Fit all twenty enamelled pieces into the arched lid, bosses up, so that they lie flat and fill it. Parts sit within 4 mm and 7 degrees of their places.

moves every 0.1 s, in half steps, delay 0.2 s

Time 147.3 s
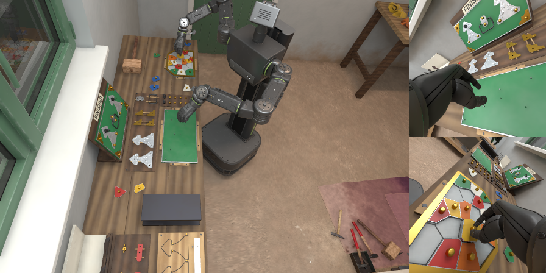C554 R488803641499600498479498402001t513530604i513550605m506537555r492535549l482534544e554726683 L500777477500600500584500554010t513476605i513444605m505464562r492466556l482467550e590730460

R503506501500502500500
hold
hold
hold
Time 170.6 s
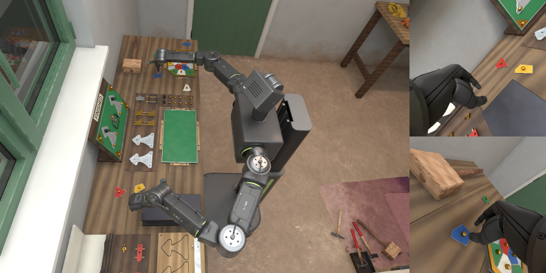C554 R456797597500600500468500595009t513524605i512555605m506537562r492533555l482532550e537742558 L460777359500600500599500487010t513476605i513444605m505464562r492466556l482467550e546730315

R580496624500418500500
R579494623501422502500
R561492596502440503500
R542492566502460503500
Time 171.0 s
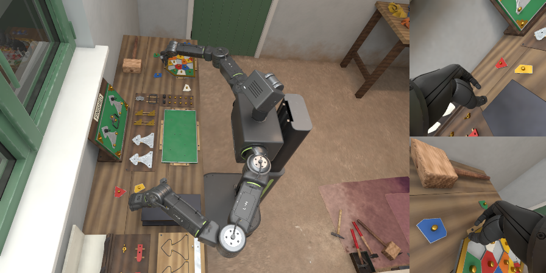C554 R468797615501600499433502574009t513524605i512555605m506537562r492533555l482532550e548739564 L460776359500600500599500487010t513476605i513444605m505464562r492466556l482467550e546730315

R521494534504478502500
R511496514
hold
hold
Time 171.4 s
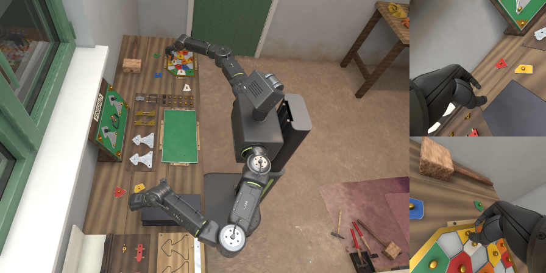C554 R471796621500600500424500565009t512524605i512555605m506537562r492533555l482532550e550739564 L460777359500600500599500487010t513476605i513444605m505464562r492466556l482467550e546730315

hold
hold
R502508499499500503500
R504518500
R504530500
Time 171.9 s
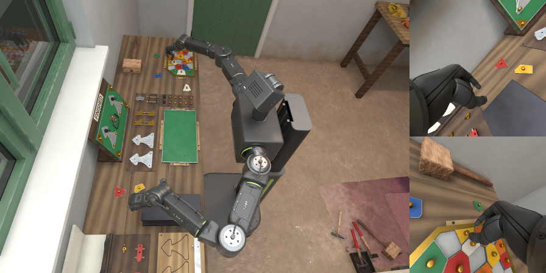C554 R471797621499600500424499565009t512524605i512555605m506537563r492533555l482533550e550739564 L460777359500600500599500487010t513476605i513444605m505464562r492466556l482467550e546730315

R502536499
R502532499
R502526499
R502514499
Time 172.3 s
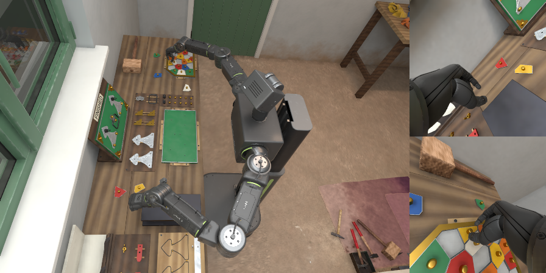C554 R471802621499600500424499565009t512524605i512555605m506537563r492533555l482532550e549741563 L460776359500600500599500487010t513476605i513444605m505464562r492466556l482467550e546730315

hold
hold
hold
hold
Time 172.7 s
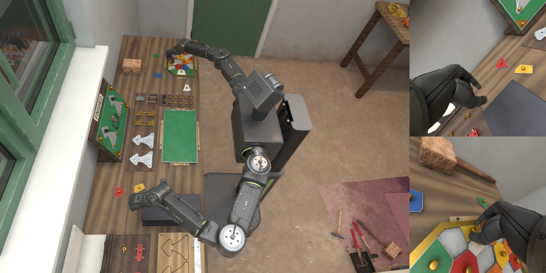C554 R471804621499600500424499565009t512524605i512555605m506537562r492533555l482532550e548742563 L460777359500600500599500487010t513476605i513444605m505464562r492466556l482467550e546730315

Rt500507500i501495500
R502500499
Ri501494500
Rt500507500i500494500
Rt500502499i500498499
Rt501507498i501495498m500500499r500500499l500500499
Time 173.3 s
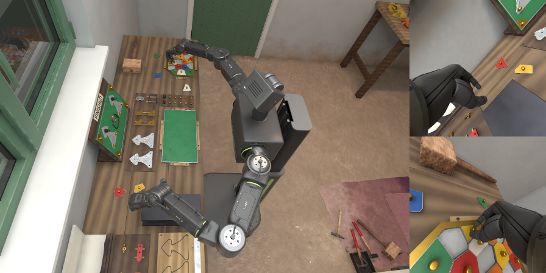C554 R471804622499600500424499565002t513529605i513550606m506537563r492533555l482532550e548742563 L460777359500600500599500487010t513476605i513444605m505464562r492466556l482467550e546730315

Rt501509497i501492497m500500497r500500497l500500498
Rt501509497
R503490498t501509497m500500497l501500498
R503478498m500500497r500500498l501500498
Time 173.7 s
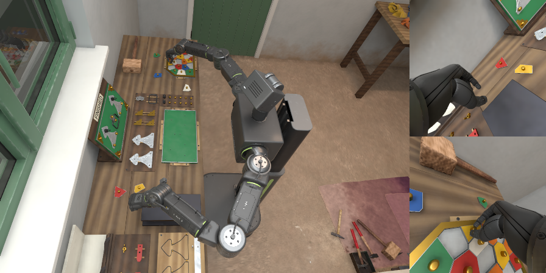C554 R471804622499600500424499565000t513530605i513549605m506537560r492533553l482533549e548742563 L460777359500600500599500487010t513476605i513444605m505464562r492466556l482467550e546730315

R503464498r500500498
R502456499499500498500
R503458498m500500497r500500498l500500498
R502472499499502498500
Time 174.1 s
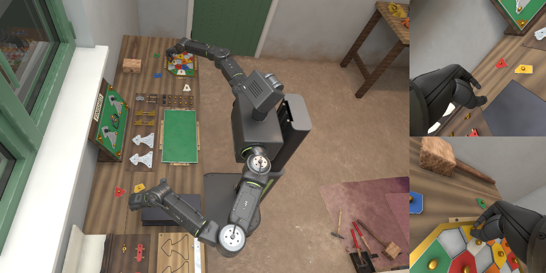C554 R471799621499600500424499565000t513531605i513550606m506537558r492533551l483533547e549741564 L460776359500600500599500487010t513476605i513444605m505464562r492466556l482467550e546730315

R503492498
R503510498
R503520498
R502524499
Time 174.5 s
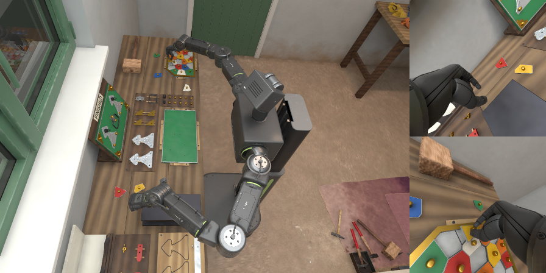C554 R472798621500600500424500565000t513531605i513550606m506537555r492533550l482533545e550740564 L460777359500600500599500487010t513476605i513444605m505464562r492466556l482467550e546730315

R502520499
hold
hold
hold
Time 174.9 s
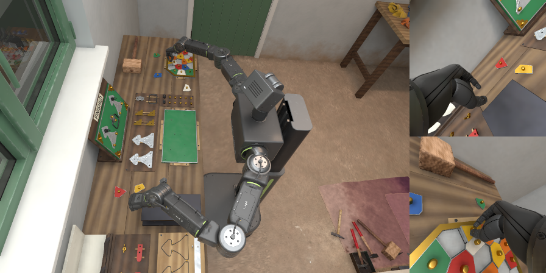C554 R472801621500600500424500565000t513531605i513550606m506537555r492533550l482533545e549741563 L460777359500600500599500487010t513476605i513444605m505464562r492466556l482467550e546730315

hold
R503502498505494504500
R505504497506490506500
R505508497506490506500
R505508497
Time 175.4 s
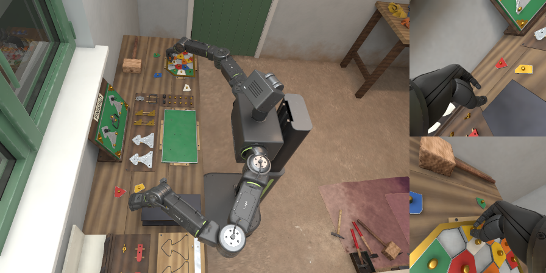C554 R472802621499600501423498564000t513531605i513550606m506537555r492533550l482533545e550741564 L460777359500600500599500487010t513476605i513444605m505464562r492466556l482467550e546730315

R502508499
R498506501501500502500
hold
R500500500
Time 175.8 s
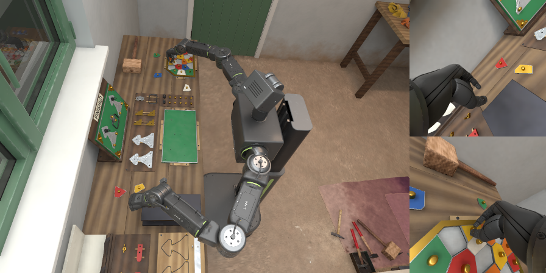C554 R472803621497600502421496562000t513531605i513550606m506537555r492533550l482533545e550742564 L460776359500600500599500487010t513476605i513444605m505464562r492466556l482467550e546730315

hold
hold
R502498499t500504499i501495499
R502500499500498500500t500501500i500499500
Rt500499500i500501500
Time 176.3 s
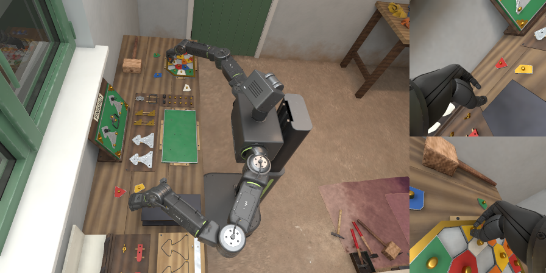C554 R472804622497600503422496562000t513531605i513550606m506537555r492533550l482533545e550742564 L460776359500600500599500487010t513476605i513444605m505464562r492466556l482467550e546730315

Rt500498500i500502500
Rt500498500i500502500
R502496499t500497500i499503500
R504484500t500495500i499504500m500500502r500500502l500500501
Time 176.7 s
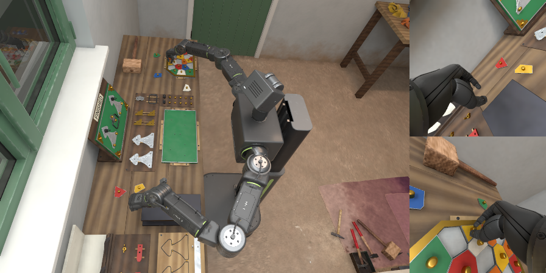C554 R472804622497600503421496561003t512528605i513552606m506537555r492533550l482533545e550742564 L460777359500600500599500487010t513476605i513444605m505464562r492466556l482467550e546730315

R507470500499500498500m500501503
R520458506498496497500i500501500m500500504r500501504l500500503
R534454514497494495500m499501503l500500503
R539462518497492495500i500499499m499500502r499501503
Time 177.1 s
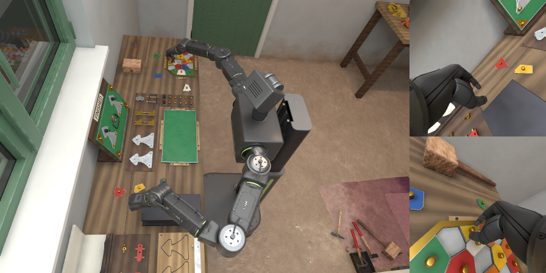C554 R472801622497600502421497561010t512524605i512556606m506537558r492533552l482533546e551741564 L460777359500600500599500487010t513476605i513444605m505464562r492466556l482467550e546730315

R535476516m500500502
R524488509m500500502r500500502l500500501
R514494503499498498500l500500501
Rm500500501
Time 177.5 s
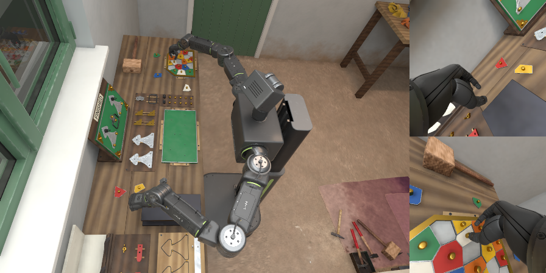C554 R478797625499600501419499558009t512524605i513555605m505537560r491534555l482533549e554738565 L460776359500600500599500487010t513476605i513444605m505464562r492466556l482467550e546730315

Rm500500501
R502498499
hold
Rm500499501
R502500499
R503508501
